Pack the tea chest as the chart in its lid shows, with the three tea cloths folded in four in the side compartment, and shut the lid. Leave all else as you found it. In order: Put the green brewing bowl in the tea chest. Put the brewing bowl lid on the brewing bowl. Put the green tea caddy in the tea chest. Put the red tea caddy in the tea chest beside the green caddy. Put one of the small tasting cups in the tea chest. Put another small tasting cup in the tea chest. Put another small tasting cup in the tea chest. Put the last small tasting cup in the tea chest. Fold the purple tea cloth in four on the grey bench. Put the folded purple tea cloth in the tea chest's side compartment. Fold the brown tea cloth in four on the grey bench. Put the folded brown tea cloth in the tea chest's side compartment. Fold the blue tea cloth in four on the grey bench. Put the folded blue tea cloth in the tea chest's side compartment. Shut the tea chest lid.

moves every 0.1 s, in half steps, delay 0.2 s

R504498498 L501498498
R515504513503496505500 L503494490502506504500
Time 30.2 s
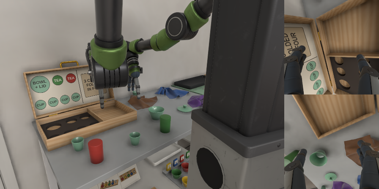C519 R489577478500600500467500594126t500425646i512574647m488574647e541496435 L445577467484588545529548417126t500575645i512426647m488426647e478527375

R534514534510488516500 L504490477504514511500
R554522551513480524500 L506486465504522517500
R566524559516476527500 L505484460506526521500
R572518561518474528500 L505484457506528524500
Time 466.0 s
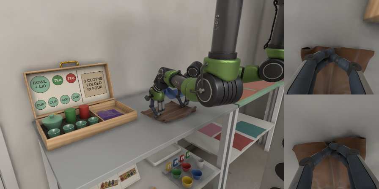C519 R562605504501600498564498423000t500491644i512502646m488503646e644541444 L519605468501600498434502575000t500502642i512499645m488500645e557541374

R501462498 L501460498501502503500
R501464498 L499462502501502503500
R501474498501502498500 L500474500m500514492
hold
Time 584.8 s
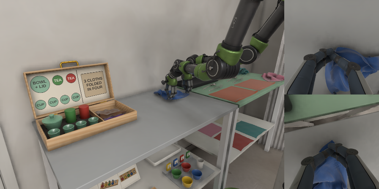C519 R584605569508599490553487416000t500498642i512499645m488500645e651533500 L545603533495600506444492583000t500503645i512496647m488496646e584536433

Rt500507496i500494496m500494496
Rt500501499i500499499m500499499
Rt500496502i500503501m500503501
Rt500497501
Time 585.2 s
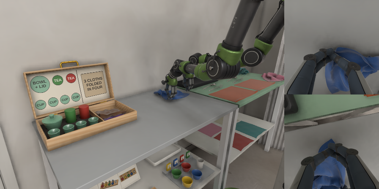C519 R584602569505600494554493416000t500497642i512500645m488500645e654534498 L545603533495600506444492583000t500503645i512496647m488496646e584536433

hold
R498496496505500503500t500496501i500504501m500503501
R495492492511500509500t500487502i500514502m500514502
R494492491512500510500t500477502i500525501m500525501
R495492492t500477501i500520500m500521500
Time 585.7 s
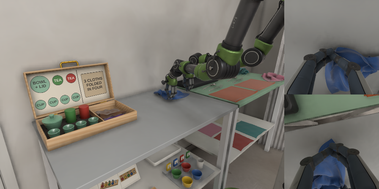C519 R584602569504600495554493416000t500494643i512503646m488503646e654534498 L545603533495600506444492583000t500503645i512496647m488496646e584536433

Ri500518499m500518499
Rm500510500
Ri500506500
Rm500502500
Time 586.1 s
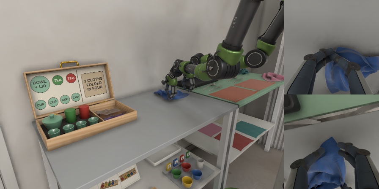C519 R583601568500600500554500416037t500471645i512525647m488525647e656536495 L545603533495600506444492583000t500503645i512496647m488496646e584536433

Rt500501500i500501500
Ri500499500
hold
Ri500499500
hold
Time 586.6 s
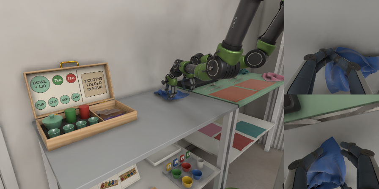C519 R583601568500600500554500416044t500469645i512530647m488530647e656536495 L545603533495600506444492583000t500503645i512496647m488496646e584536433

hold
R483510501498496499500t500502500i500498500m500498500
R470518502497492498500t500505499i500495499m500496499
R471516500t500501500i500498500m500498500
R484510499i500501500m500500501
Rt500498501m500501501
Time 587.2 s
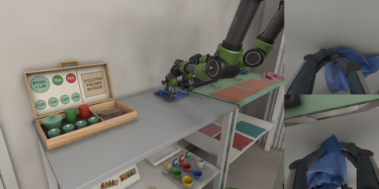C519 R580602568501600499556499417039t500472645i512527646m488528646e654535496 L545603533495600506444492583000t500503645i512496647m488496646e584536433

Rm500501500
R501498498500500500500
hold
hold
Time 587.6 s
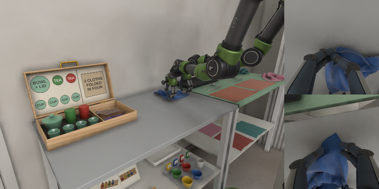C519 R579603568501600498557498418041t500470646i512529647m488529647e652534498 L545603533495600506444492583000t500503645i512496647m488496646e584536433

R500506500
R501512498
R501516498498500499500
R501516498
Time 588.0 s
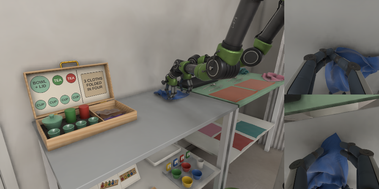C519 R579604568501600498557498418042t500470646i512529647m488529647e652534498 L545604533495600506444492583000t500503645i512496647m488496646e584536433

hold
hold
hold
hold
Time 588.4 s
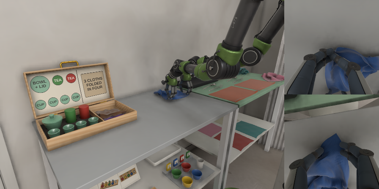C519 R579606568502600497557497418042t500470646i512529647m488529647e651533498 L545603533495600506444492583000t500503645i512496647m488496646e584536433

hold
R501500498
R501502498
R501504498
R501504498
R501504498
R501504498
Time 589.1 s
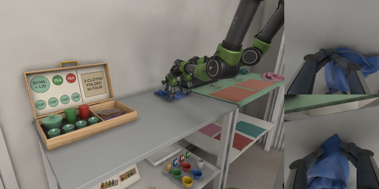C519 R579607568502600497557497418042t500470646i512529647m488529647e651533499 L545603533495600506444492583000t500503645i512496647m488496646e584536433

hold
hold
Rt500499500
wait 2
Rt500504500i500495500m500495500
hold
Ri500495500m500495500
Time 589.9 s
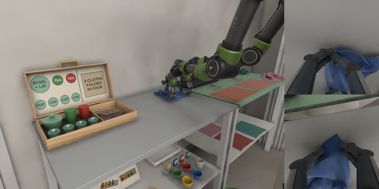C519 R578607568501600498557497418041t500471645i512529647m488529647e651533499 L545603533495600506444492583000t500503645i512496647m488496646e584536433

R502504497t500504500i500495500m500495500
Rt500504500i500495500m500495500
Ri500495500m500495500
Rt500504501i500495500m500495500
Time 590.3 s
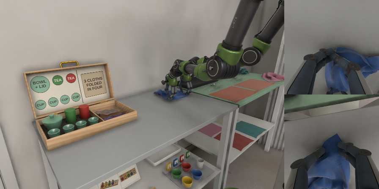C519 R578607568501600498557498418032t500474645i512524647m488524647e651533499 L545603533495600506444492583000t500503645i512496647m488496646e584536433

R504502498t500504501i500495500m500495500
Ri500495500m500495500
Rt500505500i500495500m500495500
Rt500505500i500495500m500495500
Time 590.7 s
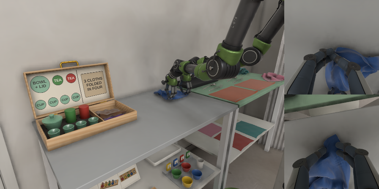C519 R578607568501600498557498418022t500479645i512518647m488518647e651533499 L545603533495600506444492583000t500503645i512496647m488496646e584536433

Rt500505500i500495500m500495500
R503504495t500505500i500495500m500495500
Rt500505500i500495500m500495500
Rt500505500i500495500m500495500
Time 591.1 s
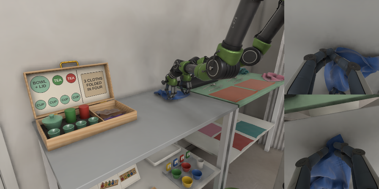C519 R578607568501600498557498418011t500484645i512513647m488512647e651533499 L545603533495600506444492583000t500503645i512496647m488496646e584536433

Rt500504500i500495500m500495500
Rt500504501i500494500m500495500
Rt500504501i500494500m500495500
Rt500504501i500494500m500494500
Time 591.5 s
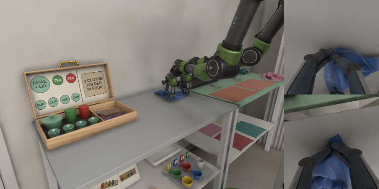C519 R579607568501600498557497418000t500490645i512507647m488506647e651533499 L545603533495600506444492583000t500503645i512496647m488496646e584536433

Rt500502499i500497499m500498499
R504504498t500511495i500490495m500491496
Rt500520489i500483491m500484492
Rt500525486i500479489m500480490
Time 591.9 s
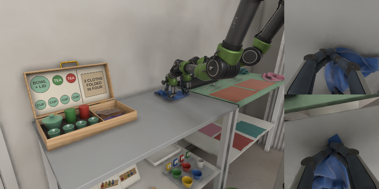C519 R578607568501600498557497418000t500491646i512505648m488504647e651533499 L545603533495600506444492583000t500503645i512496647m488496646e584536433

hold
R501500498t500520488
R501500498
hold
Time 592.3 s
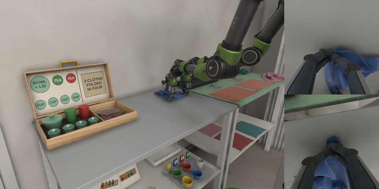C519 R579608568502600497557497418000t500497644i512500646m488500646e651533499 L545603533495600506444492583000t500503645i512496647m488496646e584536433

R501502498t500519489
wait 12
R502490497503500499500
R503478495504502501500
R503468495
R503464495505502503500
R503472495
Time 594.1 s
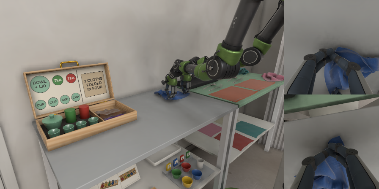C519 R579607568502600498557498418000t500497644i512500646m488500646e652534498 L545604533495600506444492583000t500503645i512496647m488496646e584536433

hold
hold
hold
hold
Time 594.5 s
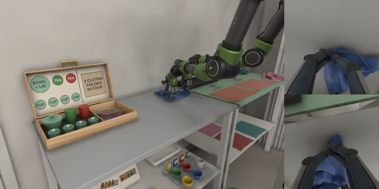C519 R579602567500600501556500417000t500497644i512500646m488500646e654535496 L545603533495600506444492583000t500503645i512496647m488496646e584536433

hold
hold
R498480499 L497478501498496499500
R498464499 L491460503495494497500
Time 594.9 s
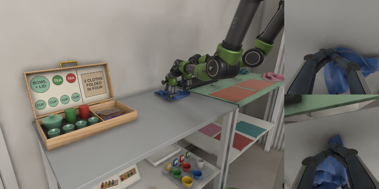C519 R579602568500600500556500417000t500497644i512500646m488500646e654535496 L545603533495600506444492583000t500503645i512496647m488496646e584536433

R496450499 L487444506494492494500
R497444498498498499500 L484440506494490494500
R494442498 L482438505493490493500
R494442498 L481436504492490495500
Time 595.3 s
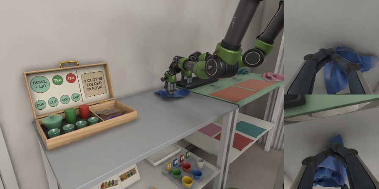C519 R579597568500600500556500417000t500497644i512500646m488500646e654535496 L544598533497600504441495581000t500502645i512496647m488496646e583536434

R492442497 L481438504493492496500
R489440498 L481436504
R488438497 L480438501498496499500
R485438497t500502500i500500499m500500499 L478438500
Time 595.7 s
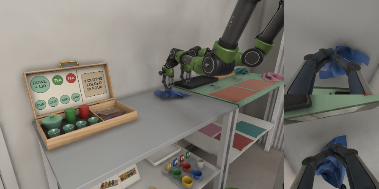C519 R577587568500600500557500418000t500497644i512500646m488500646e653534497 L540587534500600500437500578000t500502645i512496647m488496646e581534439

R485440497 L478438500
R484440499 L476440501500498500500
R484440499t500504498 L477440499
R484438499t500502499i500498499 L478440500500496500500
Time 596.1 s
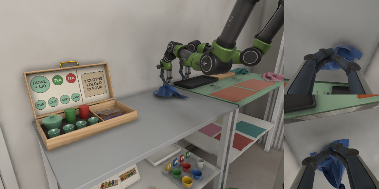C519 R575578567501600500557500418000t500496645i512502646m488503646e651533498 L537578535500600500436500577000t500502645i512496647m488496646e580533440

R483438496t500500499i500499500m500499500 L478438500
R482438498t500499500i500501500m500500499 L477438499
R481440497i500500499 L477440499500498500500
R481440497 L477440499
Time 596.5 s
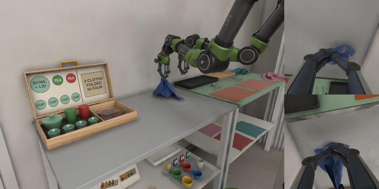C519 R572569568501600500557500418000t500496644i512503647m488503647e648532499 L533569535500600500435500576000t500502645i512496647m488496646e578531443

R479440499t500501499i500499499m500499499 L477440499
R479440499500498500500t500501500 L475440498
R478440500 L473438497499498502500
R477440499t500501500 L475440498
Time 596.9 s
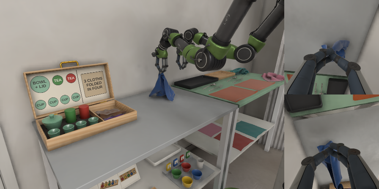C519 R569559567501600500557499418000t500496644i512504646m488504646e644530502 L529559535500600500434500575000t500502645i512496647m488496646e575530446

R477440499 L475440498500498500500
R477440499500498500500 L475440498
R477440499 L475440498
R479444499 L476444496500498500500
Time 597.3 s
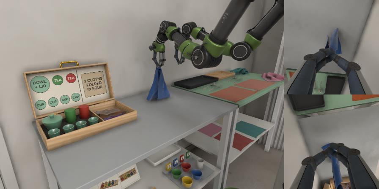C519 R564549568501600500558500419000t500496644i512504646m488504646e638526505 L525549535500600500434500575000t500502645i512496647m488496646e571526450

R486458500 L483458496
R494476498i500499500m500499500
hold
L501496498
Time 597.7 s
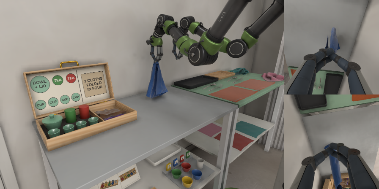C519 R561542568501600500559500419000t500496644i512504646m488504646e634523507 L521542535500600500433500574000t500502645i512496647m488496646e569524453

hold
hold
hold
hold
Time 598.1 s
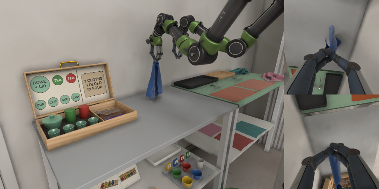C519 R561541568501600500559500419000t500496644i512504646m488504646e634523507 L521541535500600500433500574000t500502645i512496647m488496646e569524453

R501498498
hold
hold
hold
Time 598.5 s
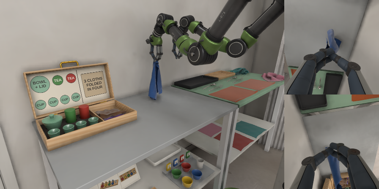C519 R561541568501600500559499419000t500496644i512504646m488504646e634523507 L521541535500600500433500574000t500502645i512497647m488496646e569524453

hold
hold
hold
Rt500500499
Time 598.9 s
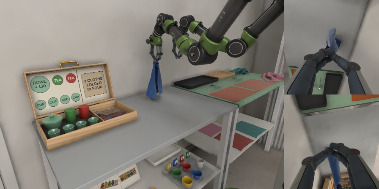C519 R561541568501600500559499419000t500496644i512504646m488504646e634523507 L521541535500600500433500574000t500502645i512497647m488496646e569524453

hold
hold
hold
Rt500501500
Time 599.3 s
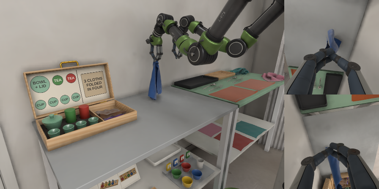C519 R561541568501600500559499419000t500496644i512504646m488504646e634523507 L521541535500600500433500574000t500502645i512497647m488496646e569524453

hold
hold
hold
hold
